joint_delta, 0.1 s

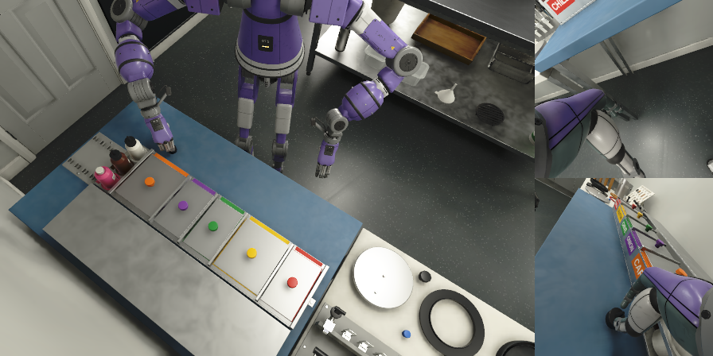R joints 12 67 -23 110 66 -42 -10, 384 -297 887, 0 0 -100, 82 57 0, 9, tips 15 30 124, 16 64 125, 6 44 74, -10 40 66. L joints 30 66 -73 110 15 -44 72, 273 279 750, -25 0 -97, -97 1 25, 96, tips 15 12 123, 21 -106 124, 4 -106 125, -13 -107 122. Torso joints 517. Base. Camera 961 127 1894, -45 -4 -89, -16 99 3

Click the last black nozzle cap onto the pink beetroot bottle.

R500493496493495504495498t500502500i500498499m500500499r500500499 B500500500
